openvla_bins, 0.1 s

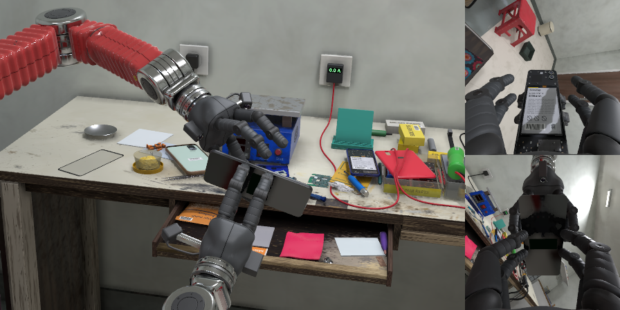R 27 54 1091, 32 -68 66, 16 -64 -75, 51, tips 18 -31 147, 18 37 147, -18 36 147, -18 -34 147. L 48 21 1122, 67 64 -38, 18 -63 -75, 92, tips 18 54 147, 18 -54 147, -18 -54 147, -18 54 147. Camera 712, 3 -93 -37

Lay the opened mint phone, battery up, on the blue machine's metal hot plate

128 128 128 128 128 128 75 128 128 128 128 128 128 128 128 128 128 128 128 127 130 126 128 128 128 186 128 128 128 128 128 128 128 128 128 128 128 128
